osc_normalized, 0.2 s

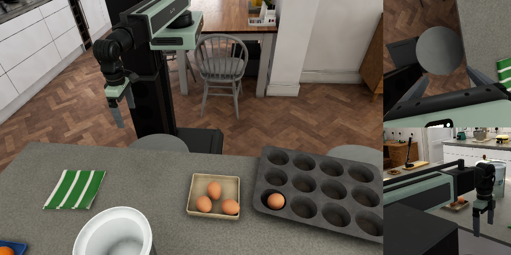R -55 -587 1013, 0 0 -100, 0 -100 0, 110. Camera 347 -1276 1571, -16 74 -65, 99 16 -7

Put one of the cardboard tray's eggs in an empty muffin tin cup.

[0.000, 0.000, 0.015, 0.000, 0.000, 0.000, -1.00]
